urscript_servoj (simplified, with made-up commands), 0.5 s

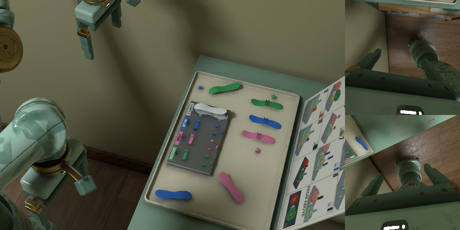R joints 137 9 -95 89 -94 112 -138, 449 17 277, 0 0 -100, 0 -100 0, 110. L joints 49 140 -22 131 164 -97 42, 283 412 263, 0 0 -100, 0 -100 0, 110. Torso joints 215. Base. Camera 834 -296 1096, -29 55 -79, 89 46 0
right: servoj([2.3950, 0.1528, -1.6546, 1.5449, -1.6328, 1.9503, -2.4021])
right: rq_move(0)
left: servoj([0.8486, 2.4381, -0.3797, 2.2834, 2.8600, -1.6919, 0.7269])
left: rq_move(0)
set_torso([0.215])
set_base([0.000, 0.000, 0.0000])

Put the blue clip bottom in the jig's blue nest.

right: servoj([2.3933, 0.1491, -1.6567, 1.5389, -1.6334, 1.9505, -2.4053])
left: servoj([0.8446, 2.4341, -0.3807, 2.2805, 2.8561, -1.6907, 0.7266])
set_base([0.001, 0.008, -0.0397])
